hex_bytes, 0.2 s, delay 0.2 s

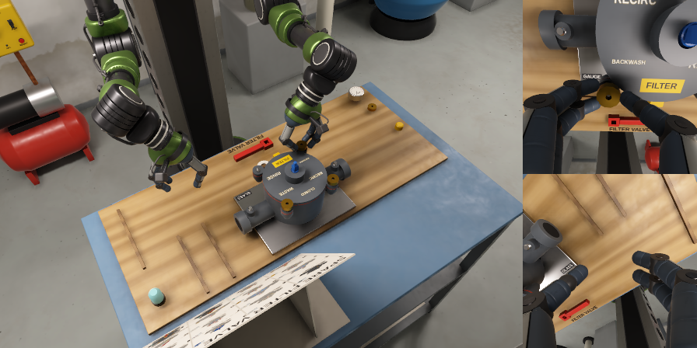R -215 715 531, 0 100 0, -100 0 2, 50, tips 0 -34 146, 12 33 147, -12 33 146. L 67 749 669, 0 100 0, -89 0 -46, 21, tips 0 20 144, 12 -20 146, -12 -17 146. Base. Camera 903, -4 79 61, 100 5 0

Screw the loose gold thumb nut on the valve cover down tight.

8008008008008008009A68008008008008008008008008007F580175C800800800C8E8008008008008008008007C4807800800800
